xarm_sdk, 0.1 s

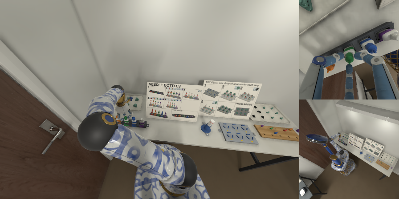R 461 229 881, 0 0 -100, -97 -26 0, 30, tips 0 -23 147, 20 12 147, -20 12 146. Base. Camera 19 135 1508, 67 -14 -73, -20 -98 0
arm.set_servo_cartesian([461.3, 229.3, 880.6, 179.8, 0.0, -74.9])
arm.set_gripper_position(180)
arm.move_thumb(0.0, -23.3, 146.8)
arm.move_index(19.7, 11.6, 146.6)
arm.move_middle(-19.7, 11.7, 146.5)
base.move(0.0, 0.0, 0.0)

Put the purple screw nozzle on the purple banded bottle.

arm.set_servo_cartesian([459.8, 230.1, 903.3, 179.8, 0.0, -72.4])
arm.set_gripper_position(186)
arm.move_thumb(0.0, -23.2, 146.8)
arm.move_index(20.3, 11.6, 146.5)
arm.move_middle(-20.6, 11.8, 146.5)
base.move(0.1, 0.1, 0.0)
